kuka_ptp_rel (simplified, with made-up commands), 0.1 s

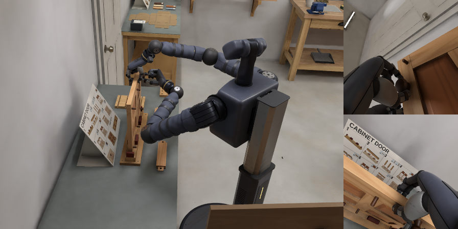R joints 97 -9 -78 54 79 -67 17, 606 193 359, 0 0 -100, 68 73 0, 18, tips 15 28 124, 24 61 125, 6 61 124, -10 43 56, -22 41 51. L joints 48 21 -63 107 -45 -77 -9, 634 113 345, 69 71 10, -69 70 -21, 14, tips 17 -27 124, 16 -67 125, 7 -44 67, -10 -40 60, -21 -40 54. Torso joints 720. Base. Camera -714 1173 1268, 59 -57 -56, -67 -74 5

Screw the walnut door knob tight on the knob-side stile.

R: PTP_REL {A1 -0.01, A2 0.00, A3 -0.02, A4 0.04, A5 -0.03, A6 0.01, A7 0.05}
R: GRIP(3.1)
L: PTP_REL {A1 1.81, A2 -0.11, A3 -0.26, A4 0.39, A5 5.22, A6 -2.57, A7 -6.11}
L: GRIP(0.0)
L: SET_middle({middle_x 0.0, middle_y 0.0, middle_z -1.4})
L: SET_little({little_x -0.2, little_y -0.6, little_z -1.0})
